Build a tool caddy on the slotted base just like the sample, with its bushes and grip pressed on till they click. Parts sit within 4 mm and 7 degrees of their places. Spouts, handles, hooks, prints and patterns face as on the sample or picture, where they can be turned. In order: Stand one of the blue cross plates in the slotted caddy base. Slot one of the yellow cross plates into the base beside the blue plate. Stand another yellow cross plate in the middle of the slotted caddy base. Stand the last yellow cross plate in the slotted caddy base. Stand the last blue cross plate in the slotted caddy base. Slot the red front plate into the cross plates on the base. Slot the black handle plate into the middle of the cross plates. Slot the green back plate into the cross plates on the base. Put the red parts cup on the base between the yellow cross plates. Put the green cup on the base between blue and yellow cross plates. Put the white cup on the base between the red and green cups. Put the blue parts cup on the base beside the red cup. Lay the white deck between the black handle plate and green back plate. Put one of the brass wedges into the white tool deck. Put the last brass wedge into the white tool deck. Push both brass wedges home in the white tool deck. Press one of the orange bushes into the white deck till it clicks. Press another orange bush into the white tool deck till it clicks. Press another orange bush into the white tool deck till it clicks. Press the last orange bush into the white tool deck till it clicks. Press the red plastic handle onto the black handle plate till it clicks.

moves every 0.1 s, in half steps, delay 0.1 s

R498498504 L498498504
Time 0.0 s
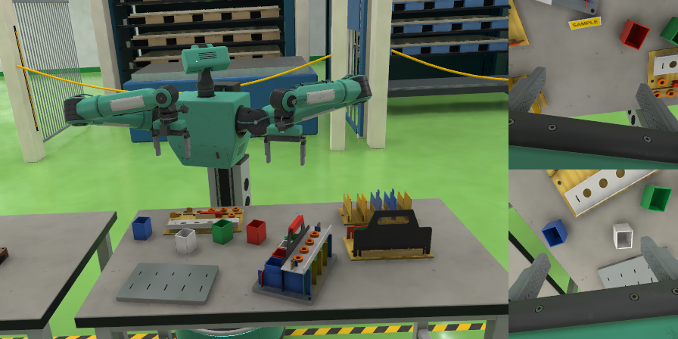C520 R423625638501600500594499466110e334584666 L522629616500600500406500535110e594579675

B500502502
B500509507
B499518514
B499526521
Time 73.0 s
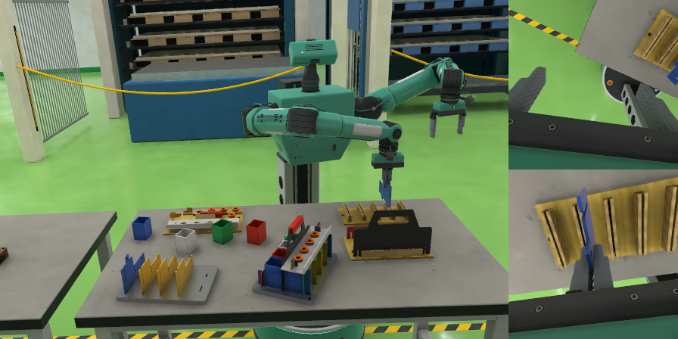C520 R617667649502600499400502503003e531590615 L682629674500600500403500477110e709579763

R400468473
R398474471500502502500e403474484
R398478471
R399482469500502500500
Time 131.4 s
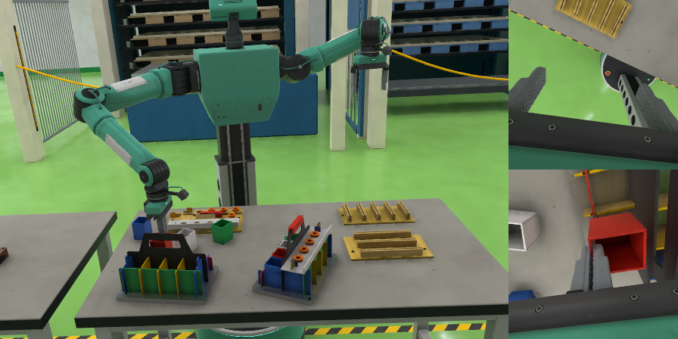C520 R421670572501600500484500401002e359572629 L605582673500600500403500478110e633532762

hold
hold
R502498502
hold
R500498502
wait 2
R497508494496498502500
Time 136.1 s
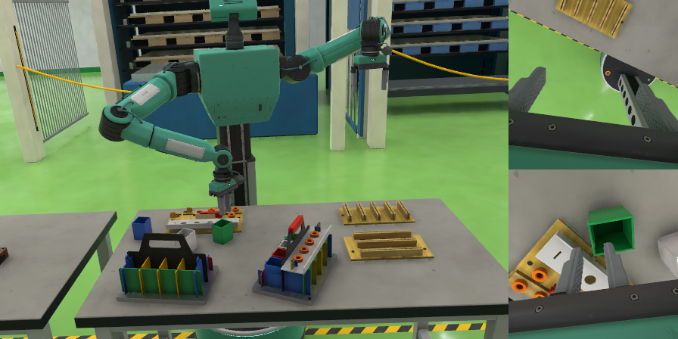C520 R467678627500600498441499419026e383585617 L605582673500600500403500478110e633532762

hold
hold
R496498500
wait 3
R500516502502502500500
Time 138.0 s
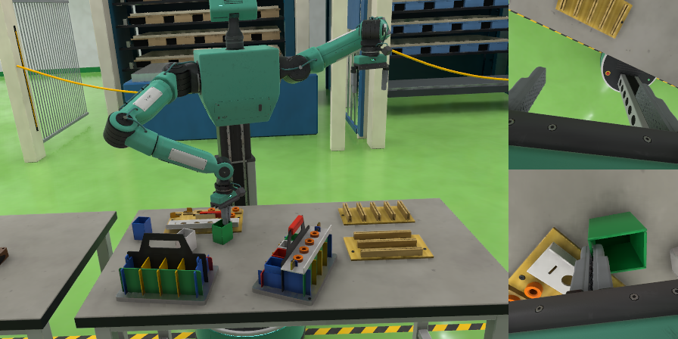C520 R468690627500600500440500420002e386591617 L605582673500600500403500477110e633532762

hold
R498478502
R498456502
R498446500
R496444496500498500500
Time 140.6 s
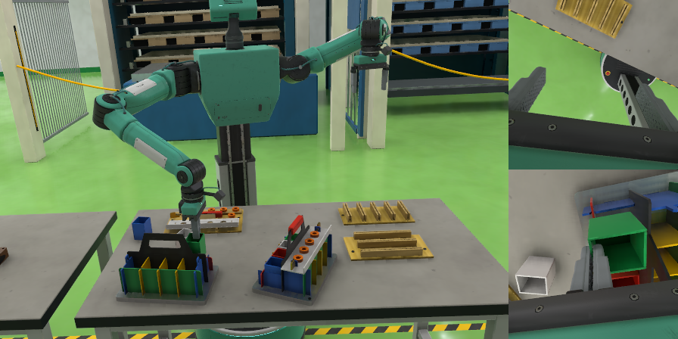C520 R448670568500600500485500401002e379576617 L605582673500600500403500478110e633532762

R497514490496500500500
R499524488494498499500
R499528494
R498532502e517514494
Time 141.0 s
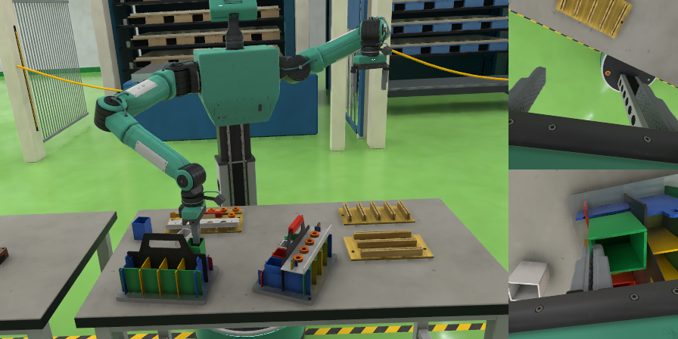C520 R448675565500600497485497401002e380578616 L605582673500600500403500478110e633532762

R498540502
R498542502
R498538502
R498524502
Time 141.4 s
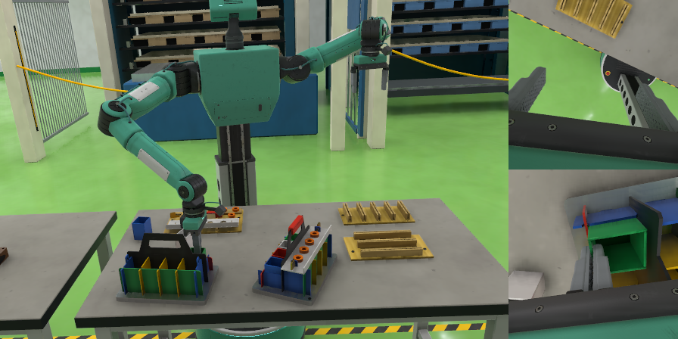C520 R448684565500600497486497401002e383582616 L605582673500600500403500478110e633533762

hold
R500500502
hold
hold
R498498502500500500513
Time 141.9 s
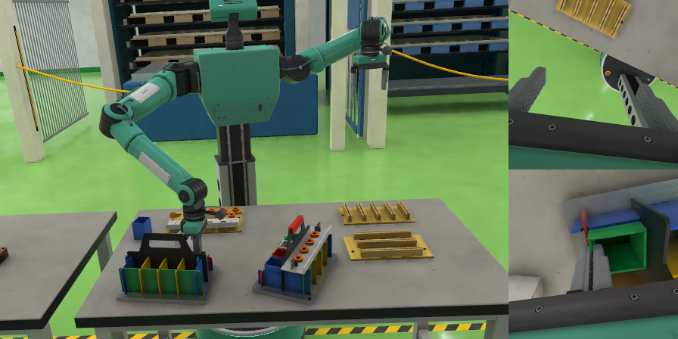C520 R448685565500600497486497401002e383583616 L605582673500600500403500478110e633533762

hold
hold
hold
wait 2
R498480504
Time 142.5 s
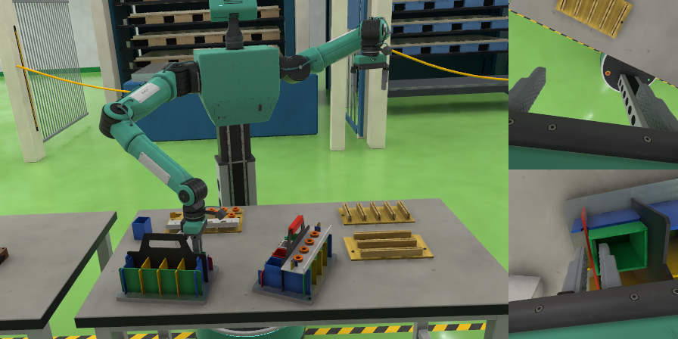C520 R448685565500600497486497401015e383583616 L605582673500600500403500478110e633533762

R495460508500502500500
R492452523500504500500
R486454543500508500500
R479464566502512500500
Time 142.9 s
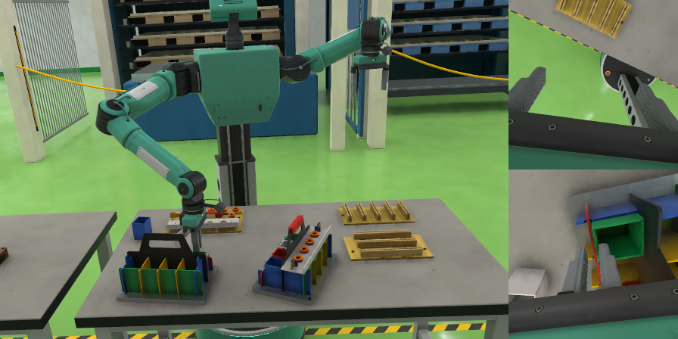C520 R447676570499600497482497402015e377578618 L605582673500600500403500478110e633533762

R474476584502514500511
R471492594502516498500e447486529
R470500596502518498500
R470508596502518500500
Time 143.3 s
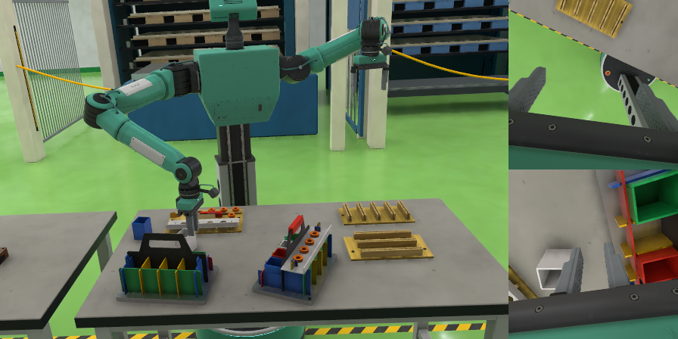C520 R442674587500600498472498404026e365575624 L605582673500600500403500478110e633532762

R471514594502516500500
R474514582502514500500
R479512568502512500500
R485510551502508498500e482502514
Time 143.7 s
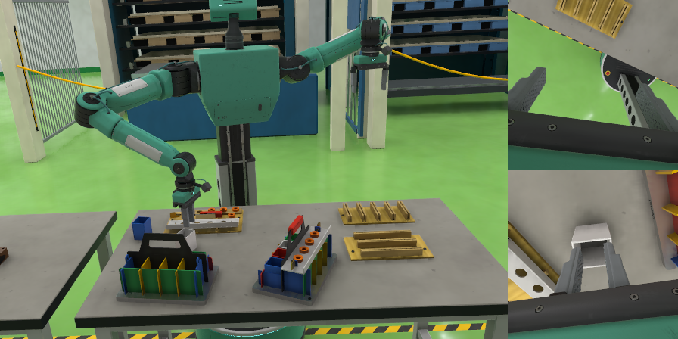C520 R436677606500600499461499408026e357577631 L605582673500600500403500477110e633532762

R489508533500506498500
R494504516
hold
hold
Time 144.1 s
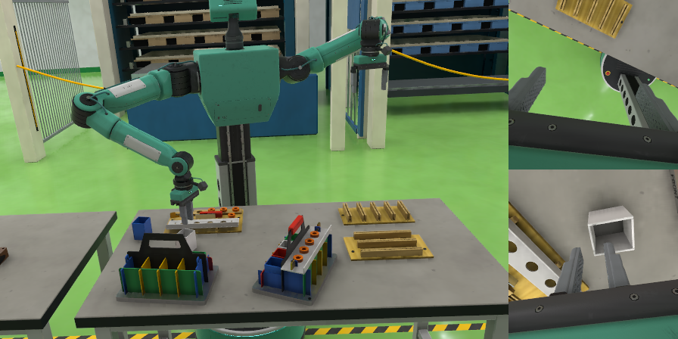C520 R434678612501600499457499410026e355577632 L605582673500600500403500477110e633532762

R500514502
R502530502502500502500
R500538502
R500536502
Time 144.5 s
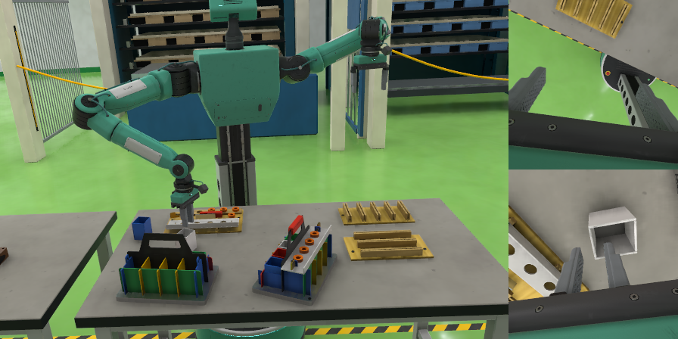C520 R435684612500600500457500410026e357580631 L605582673500600500403500477110e633532762

R500530504
R500522502
R498512502
hold
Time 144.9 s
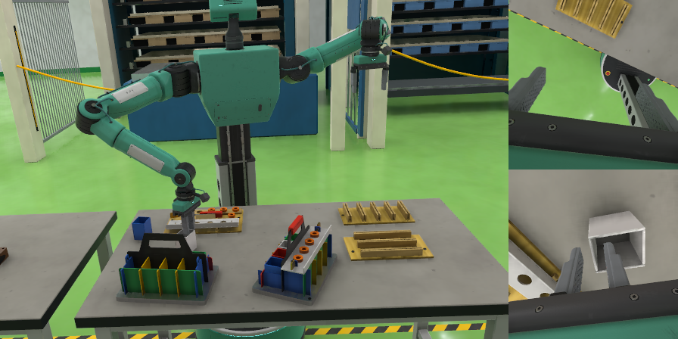C520 R435689612500600500457500410026e359583630 L605582673500600500403500478110e633532762

R500500502
R500498502500500500474
hold
hold
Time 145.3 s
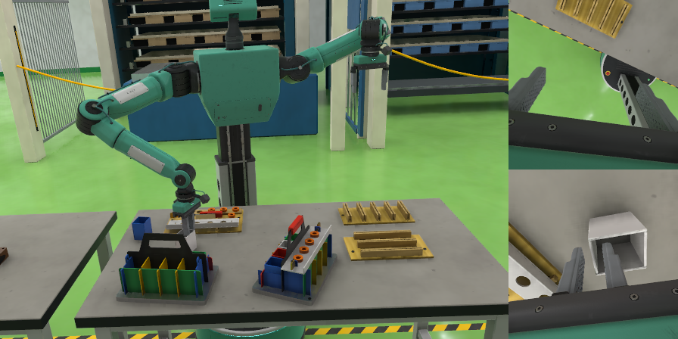C520 R435689612500600500457500410002e359583630 L605582673500600500403500477110e633532762

hold
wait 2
R500476502
R500452500e490474503
R498432496498498500500e485466507
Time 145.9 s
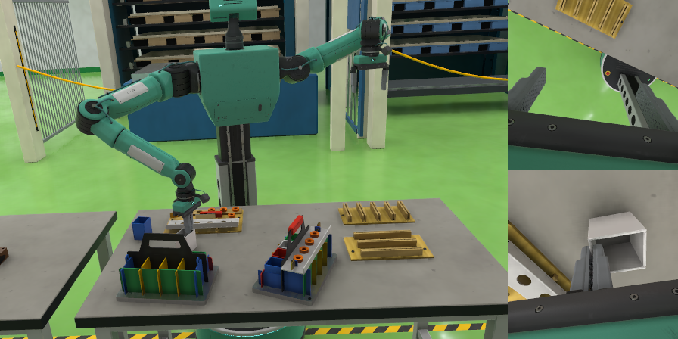C520 R435686612500600500457500410002e358580631 L605582673500600500403500477110e633532762

R499422490e483462508
R499422466500492500500e490460503
R498432440502486500500e505462492
R498446415502484500500
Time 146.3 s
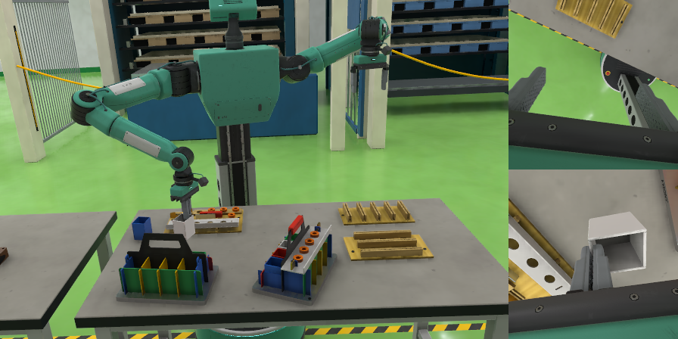C520 R435669606500600499462499408002e355571631 L605582673500600500403500478110e633532762

R500458403500482502500
R500474398500480502500
R500486398500480500500
R501500408500482500500
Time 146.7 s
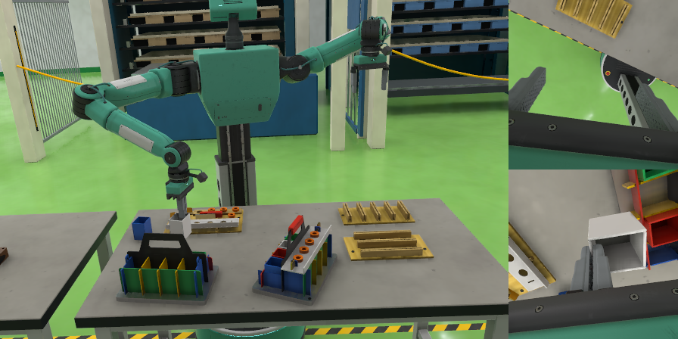C520 R435662584499600500475500403002e362569626 L605582673500600500403500477110e633532762

R499514426498484500500
R499522452498490500500
R498522476498496500500
R499514492e515504491
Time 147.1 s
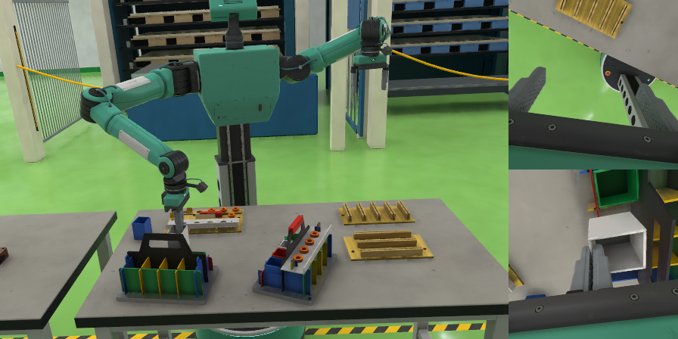C520 R435665570499600500485500401002e368572622 L605582673500600500403500478110e633532762

hold
hold
hold
hold
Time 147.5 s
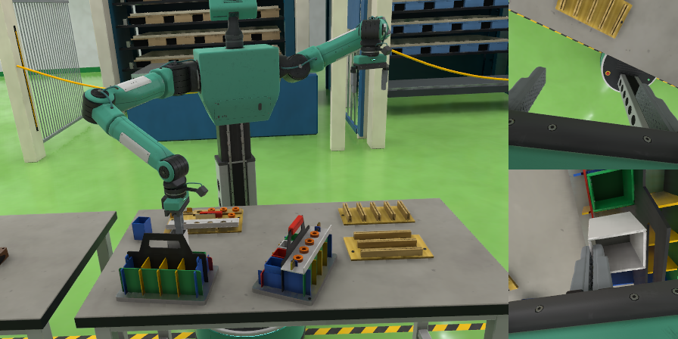C520 R435666569499600500485499401002e369572622 L605582673500600500403500478110e633532762

hold
R498512500498500500500
R496528496496500500500
R497532494496500500500
R496528496496500500500
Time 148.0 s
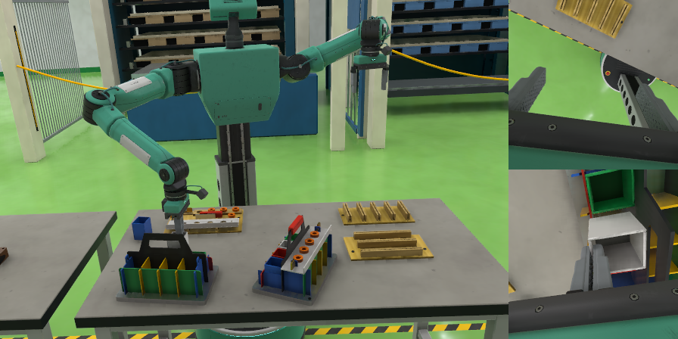C520 R435671568499600498485498401002e370574621 L605582673500600500403500478110e633532762

R498528500
R500530502
R500536502
R498540502
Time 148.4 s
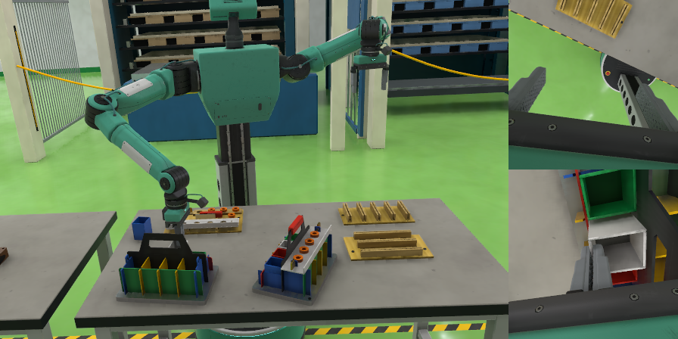C520 R435679567499600497485497401002e372578621 L605582673500600500403500478110e633532762

R498536502
R498528500
R500514502
hold
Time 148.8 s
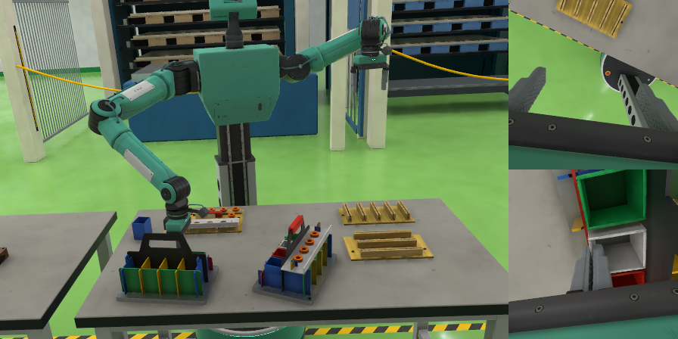C520 R435685567499600497485497401002e373582620 L605582673500600500403500478110e633532762

hold
hold
R498498502500500500513
hold
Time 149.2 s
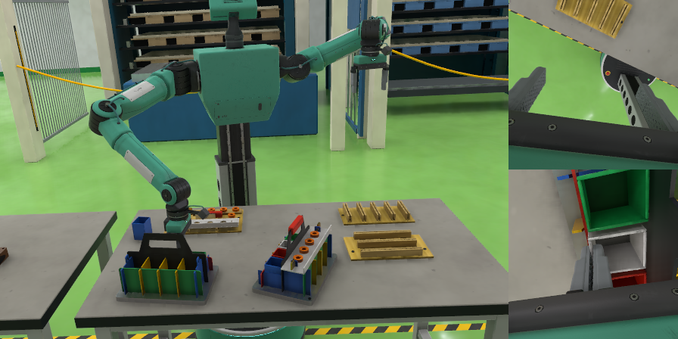C520 R435685568499600497485497401005e373582620 L605582673500600500403500478110e633532762

hold
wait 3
E493500
E472500
E450500
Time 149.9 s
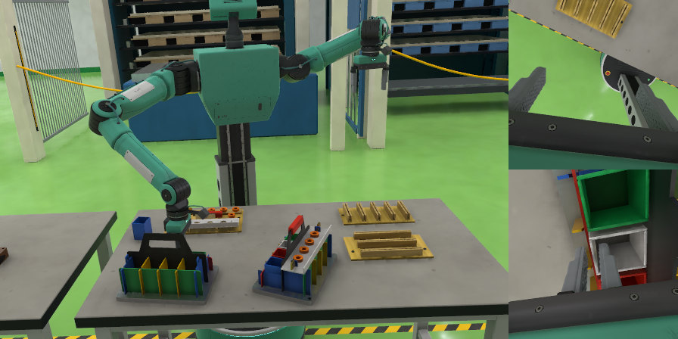C520 R435685568499600497485497401015e373581620 L605582673500600500403500478110e633532762

E440500
E453500
hold
hold
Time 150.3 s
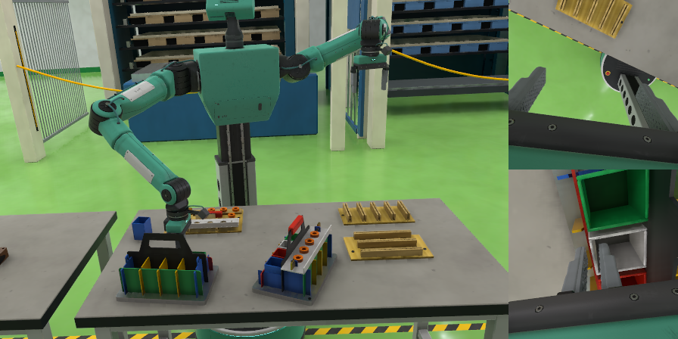C520 R435685568499600497485497401015e373581620 L605582673500600500403500478110e633532762

hold
hold
hold
hold
R498480502
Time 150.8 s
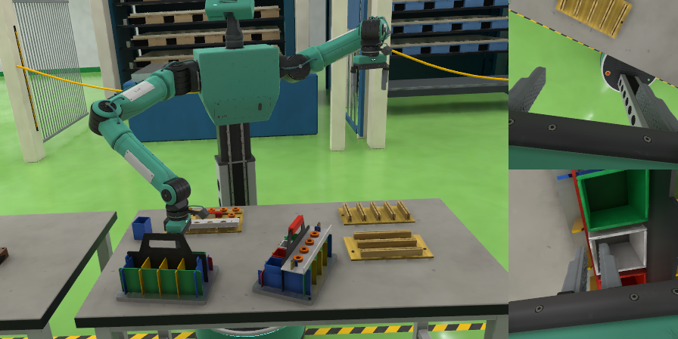C520 R435685568499600497485497401015e373581620 L605582673500600500403500478110e633532762

R497462505
R487456520
R476460540e464470516
R459468561
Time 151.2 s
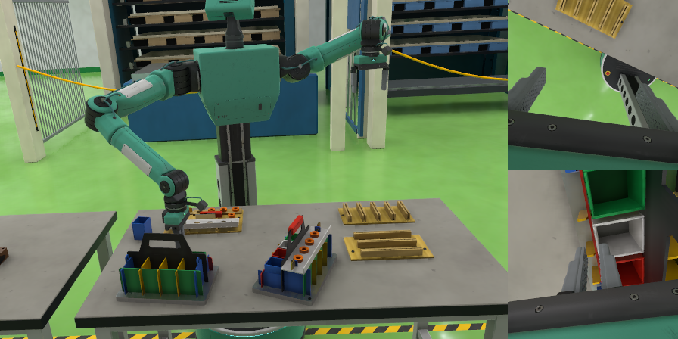C520 R432677572499600496485496401015e367576623 L605582673500600500403500478110e633532762

R448476581502502500500
R442486591
R440494593502502500511
R442498593
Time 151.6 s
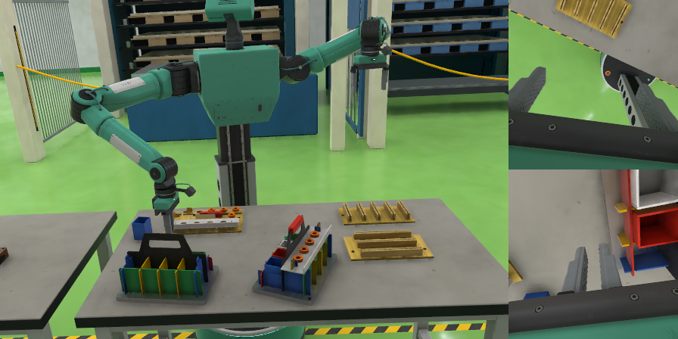C520 R420674590499600497484497401016e351573635 L605582673500600500403500477110e633533762

R442502591502502500500e440494565
R442504591e442492568
R442506593502502500500e447496571
R442508593e449496575
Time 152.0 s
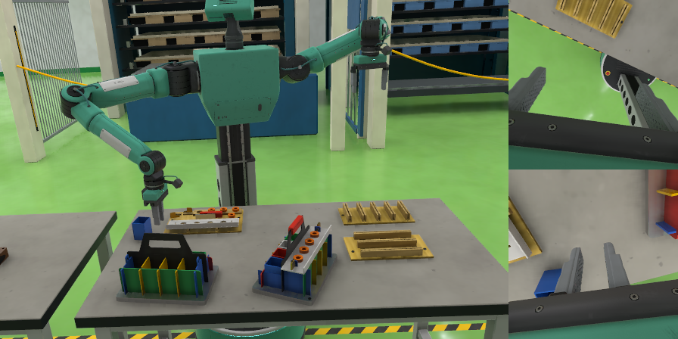C520 R405675613499600498482498402026e338571651 L605582673500600500403500477110e633532762

R442508591500502500500
R444508590502504500500
R446510590
R450510581
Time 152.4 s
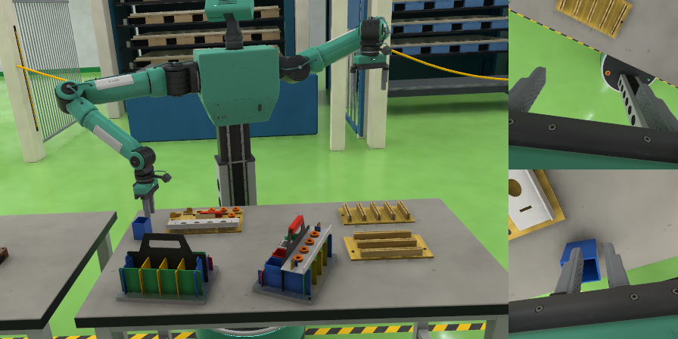C520 R395677630500600499481499402026e327571671 L605582673500600500403500477110e633532762

R456508568500502500500
R468506550
R481504531
R490502516
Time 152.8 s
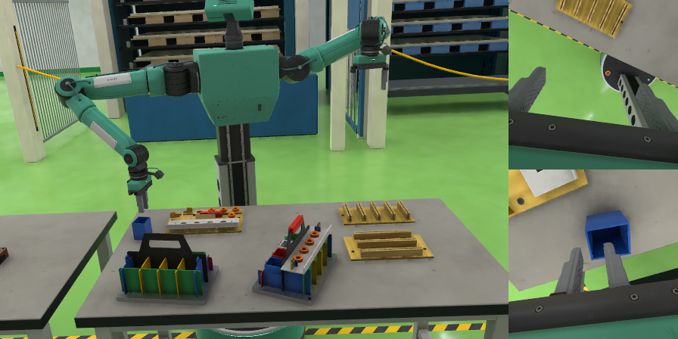C520 R387679642500600499480499402026e324569683 L605582673500600500403500477110e633532762

hold
hold
hold
hold
hold
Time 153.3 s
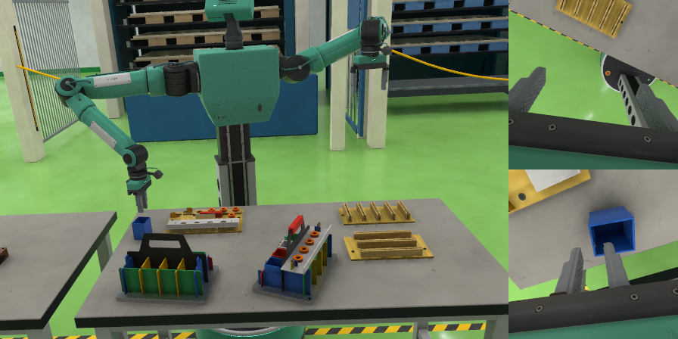C520 R387679642500600499480499402026e323569684 L605582673500600500403500478110e633532762

hold
R500498502
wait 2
R501514504500500498500
R501530504
R500538502
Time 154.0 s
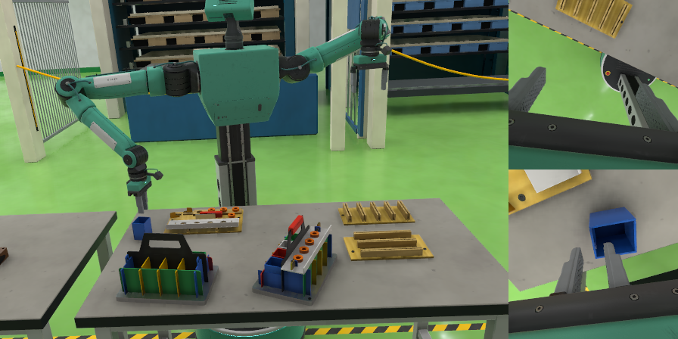C520 R387683643501600499480499402026e324569681 L605582673500600500403500477110e633532762

R500536500
R500530502
R501522504
R498512502
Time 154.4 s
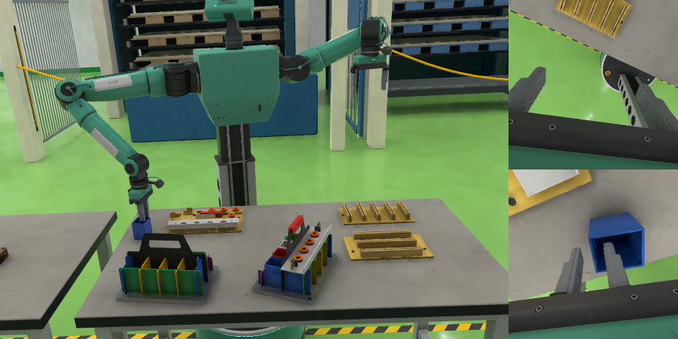C520 R387689642501600499480499402026e326571676 L605582673500600500403500477110e633532762

hold
hold
R500498502500500500474
hold
hold
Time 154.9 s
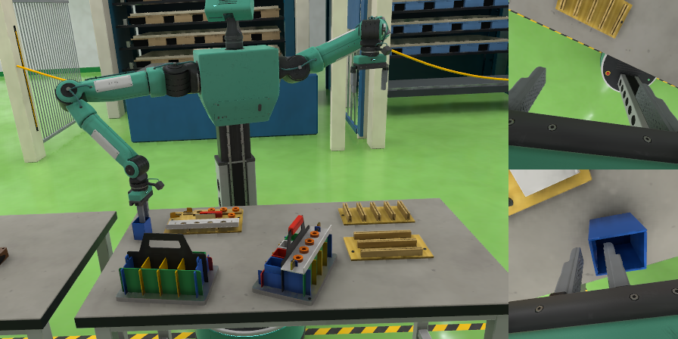C520 R387690642500600499480499402010e326572675 L605582673500600500403500478110e633532762

hold
hold
hold
R500480502
R500458502
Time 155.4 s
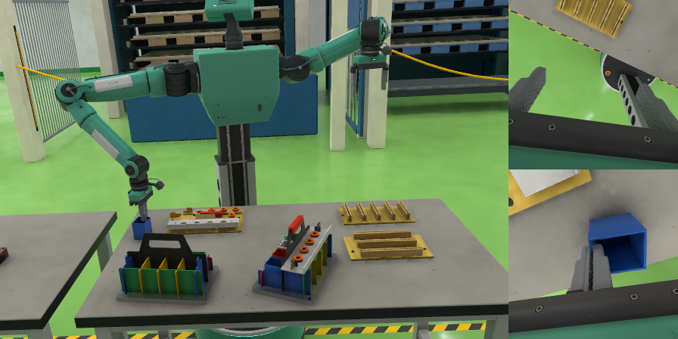C520 R387688642501600499480499402002e325571676 L605582673500600500403500477110e633532762

R498446502
R502444498
R507448479
R511456458
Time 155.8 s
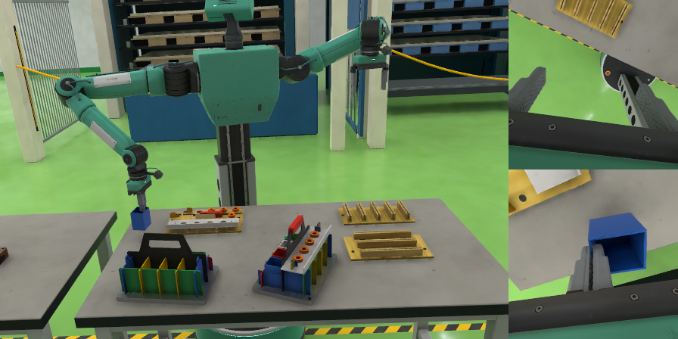C520 R388675639501600499480499402002e323569684 L605582673500600500403500477110e633532762

R519464432500498500500
R525472417
R528478408500498500500
R525482407500496500500
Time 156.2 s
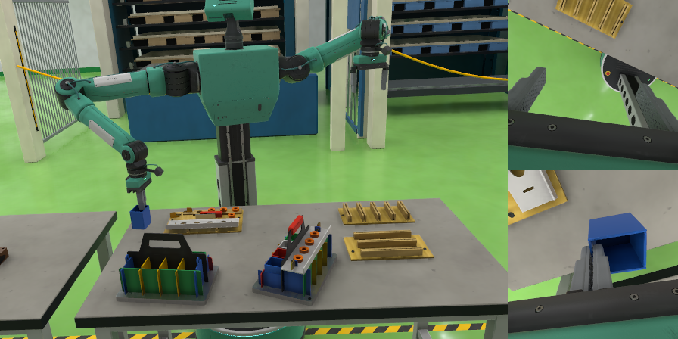C520 R393670623500600499481500402002e327570672 L605582673500600500403500477110e633532762

R527486406
R528488408
R528490408498498500500
R527492406
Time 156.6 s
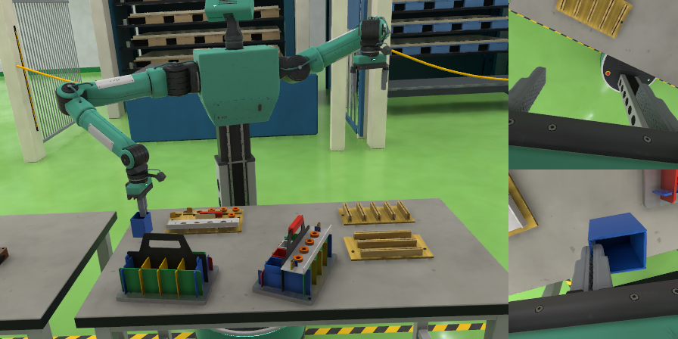C520 R399667602501600499483500402002e334572657 L605582673500600500403500478110e633532762

R525494407500498500500
R526496409500498498500
R524496421498498498500
R520498436498498500500e539500453
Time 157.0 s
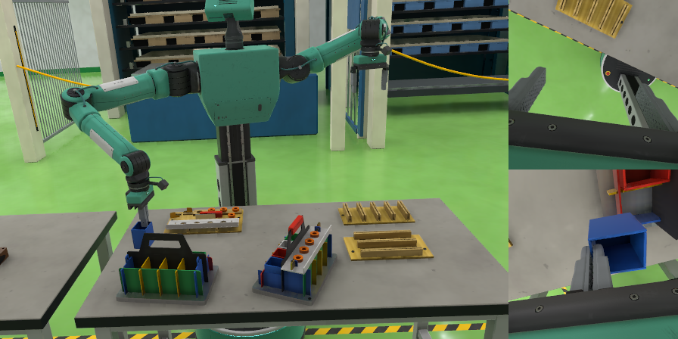C520 R405667580501600500484500401002e344574643 L605582673500600500403500478110e633532762

R513498453
R507496468
R504498487
hold
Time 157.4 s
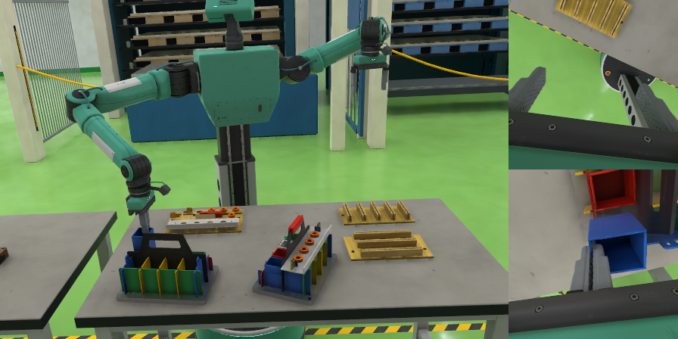C520 R407667573501600499485500401002e349574638 L605582673500600500403500477110e633533762

hold
hold
R497512496498498500500
R497528492496498501500
R499532492496500501500
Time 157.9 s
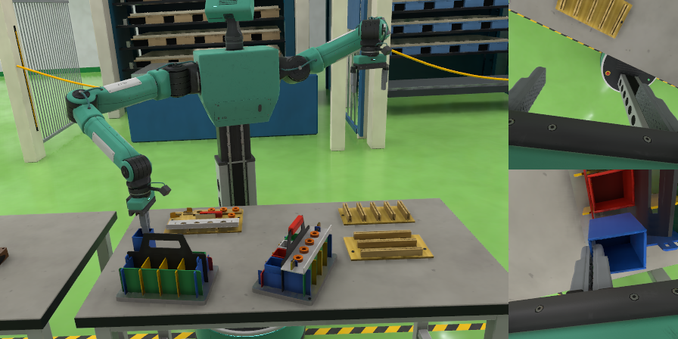C520 R407669573501600498485499401002e350576637 L605582673500600500403500477110e633533762

R499528494496500501500
R500528498
R500528502
R498536502
